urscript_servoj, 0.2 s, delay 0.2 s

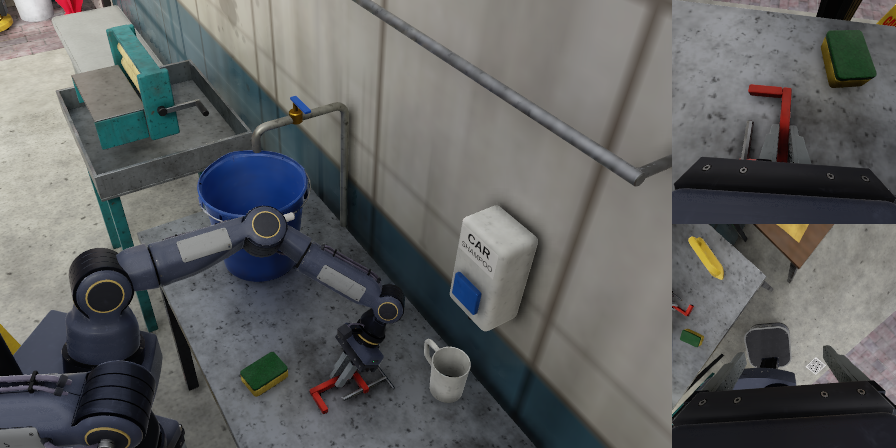R joints -15 11 4 83 -20 93 18, 420 -200 446, 0 0 -100, 0 -100 0, 110. L joints 41 77 44 50 -44 90 43, 508 327 23, -40 -40 -83, -71 70 1, 14. Torso joints 538. Camera 726 -475 1213, -20 73 -66, 96 27 0
servoj([-0.2572, 0.1901, 0.0617, 1.4458, -0.3434, 1.6175, 0.3213]) # right
rq_move(0) # right
servoj([0.7137, 1.3460, 0.7607, 0.8702, -0.7742, 1.5764, 0.7564]) # left
rq_move(223) # left
set_torso([0.538])

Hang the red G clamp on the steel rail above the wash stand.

servoj([-0.2573, 0.1893, 0.0617, 1.4446, -0.3434, 1.6190, 0.3212]) # right
servoj([0.7126, 1.2326, 0.7948, 0.9342, -0.7279, 1.6395, 0.7987]) # left
rq_move(254) # left
